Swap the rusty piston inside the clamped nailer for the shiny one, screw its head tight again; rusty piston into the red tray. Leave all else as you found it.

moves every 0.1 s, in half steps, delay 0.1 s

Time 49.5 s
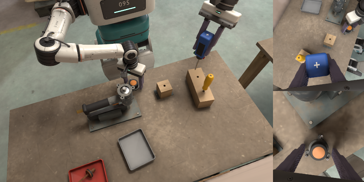C560 R481714384500600500410500543079e412625365 L554651382473592470425500567042e599613468

R499500502500498500460
R500500500500500500460
R500500500500500500490
R500498500500500500490
R500492500500500500490
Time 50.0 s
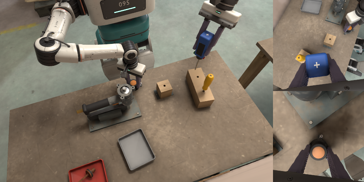C560 R481715384500600500410500543048e412625365 L554651382473592470425500567042e599613468

R500486500
R500488500
hold
hold
hold
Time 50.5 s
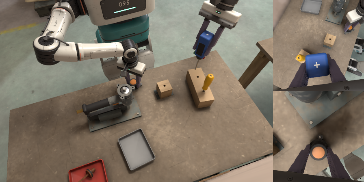C560 R481712384500600500410500543048e412624365 L554651382473592470425500567042e599613468

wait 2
R500476500
R497454500
R496440499
R494436498
R491424495500498500500
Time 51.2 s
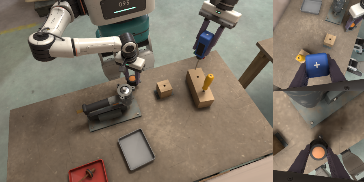C560 R481702384500600500410500543048e410620366 L554651382473592470425500567042e599613468

R484412491e472454513
R477398490502496501500e466448518
R474386487
R472382486500496500500
R475386480500494500500
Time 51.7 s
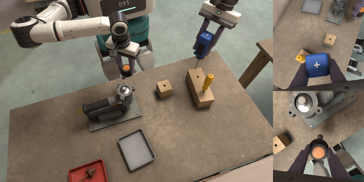C560 R475675381500600500409500541048e401607370 L554651382473592470425500567042e599613468

R482400460499492502500
R490420438500488503500
R503450420502484501500e513492501
R511476411500484500500e522498496
R513492418497484500500
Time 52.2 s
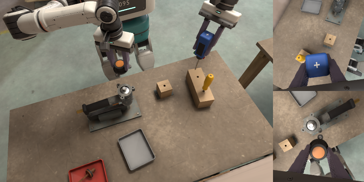C560 R472654368500600501405499532048e399601373 L554650382473592470425500567042e599613468

R511502430497486500500
R509516447497490500500
R508528464497494500500
R506536481498496499500
R501540493
